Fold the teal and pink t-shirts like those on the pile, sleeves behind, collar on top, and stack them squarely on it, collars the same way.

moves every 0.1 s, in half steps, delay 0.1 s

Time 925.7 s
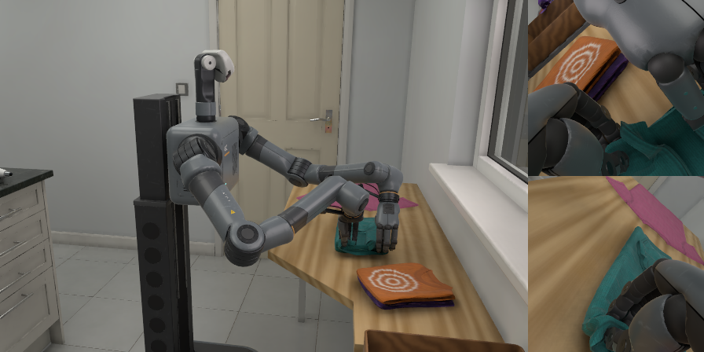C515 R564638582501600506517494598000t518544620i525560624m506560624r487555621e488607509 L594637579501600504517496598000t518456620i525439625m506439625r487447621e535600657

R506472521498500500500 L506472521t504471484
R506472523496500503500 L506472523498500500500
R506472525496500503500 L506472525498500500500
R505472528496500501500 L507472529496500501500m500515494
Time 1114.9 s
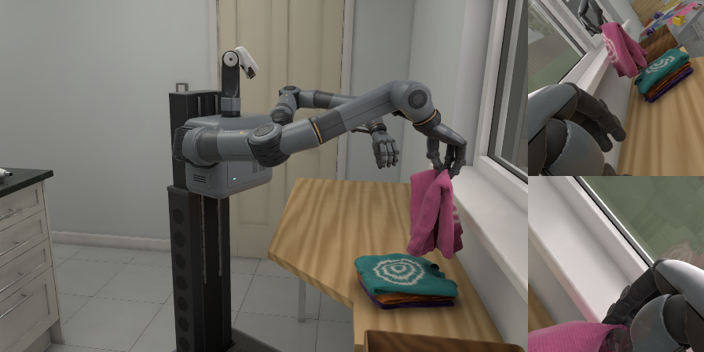C515 R612566524505600501598495521000t514544621i524556625m506558626r487549621e504549529 L611590657505594466486535593035t516479624i526427625m506427625r485427621e528538726

R504504501501490492500
R504504501503488491500
R504504501502486489500
R506506501504486489500
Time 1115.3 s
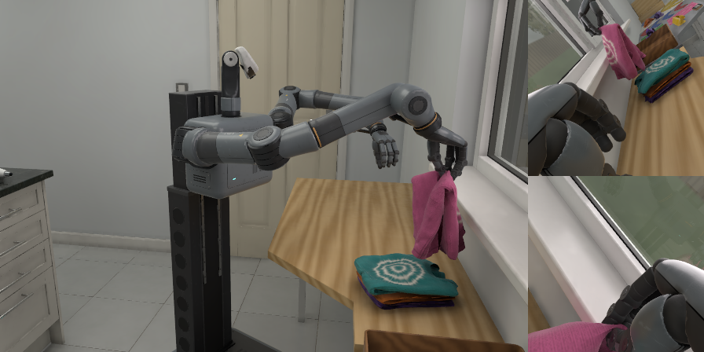C515 R614566524511599503595489529000t514544621i524556625m506558626r487549621e504551528 L611590657505594466486535593035t516479624i526427625m506427625r485427621e528538726

R506508501504486489500
R506508501504484489500
R506506501504484489500
R506506501504486489500
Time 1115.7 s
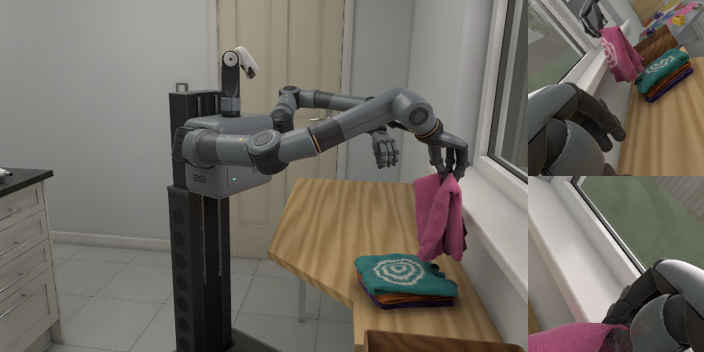C515 R615568524518598508590480539000t514544621i524556625m506558626r487549621e504554528 L611590657505594466486535593035t516479624i526427625m506427625r485427621e528538726

R506506501505486491500
R506506501505488491500
R504504501505490491500
R502504500503490493500
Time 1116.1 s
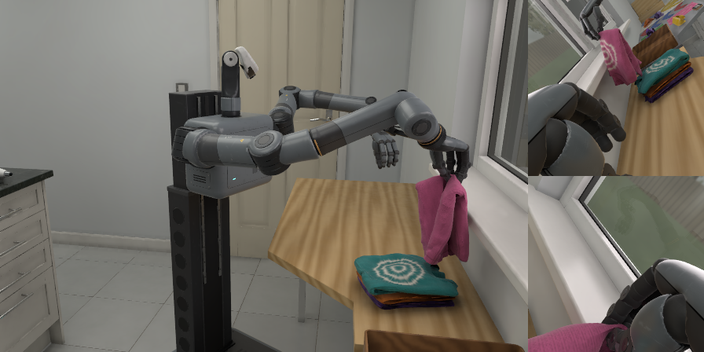C515 R617569525524596513584472547000t514544621i524556625m506558626r487549621e505554529 L611590657505594466486535593035t516479624i526427625m506427625r485427621e528538726

R502502500503492495500
hold
R500500500
hold
